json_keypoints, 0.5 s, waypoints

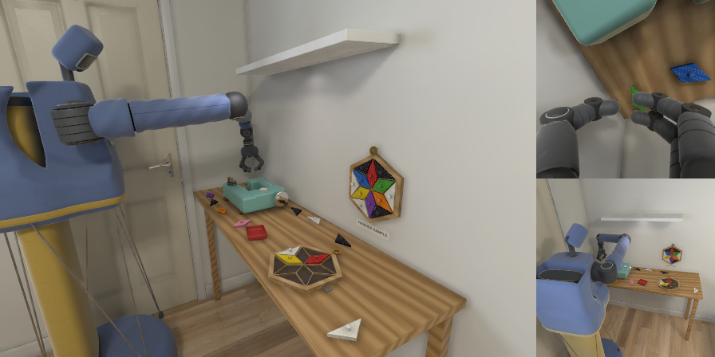R 912 190 936, 17 16 -97, -85 52 -7, 17, tips 0 -21 159, 15 19 160, -15 19 160. Base. Camera 162 -1351 1355, 47 84 -27, 87 -50 -4
{"arm": {"points": [891.3, 171.1, 1052.3, 927.8, 180.5, 936.9, 896.6, 199.8, 934.5], "thumb": [0.0, -20.5, 158.9], "index": [15.2, 18.8, 160.2], "middle": [-15.2, 18.7, 160.2]}, "base": [0.0, 0.0, 0.000]}

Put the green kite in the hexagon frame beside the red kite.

{"arm": {"points": [926.9, 251.2, 986.8, 943.8, 258.0, 866.8, 913.3, 277.4, 869.1], "thumb": [0.0, -19.6, 158.9], "index": [15.2, 18.9, 160.2], "middle": [-15.2, 18.8, 160.2]}}
